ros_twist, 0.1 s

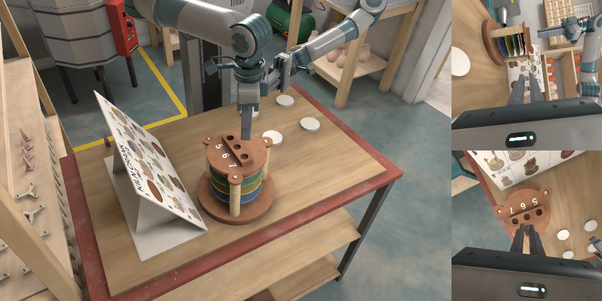R 779 -282 1077, 0 0 -100, -87 50 0, 13. L 557 -107 1005, 40 -91 -6, 2 -5 100, 14. Base. Camera 1323 -612 1640, -64 32 -70, 45 89 -1

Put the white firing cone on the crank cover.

right_twist: {linear: {x: -0.009, y: -0.011, z: -0.013}, angular: {x: 0.00, y: 0.00, z: 0.00}}
right_gripper: {position: 0.000}
left_twist: {linear: {x: 0.000, y: 0.000, z: 0.000}, angular: {x: 0.00, y: 0.00, z: 0.00}}
left_gripper: {position: 0.014}
cmd_vel: {linear: {x: 0.000, y: 0.000}, angular: {z: 0.00}}
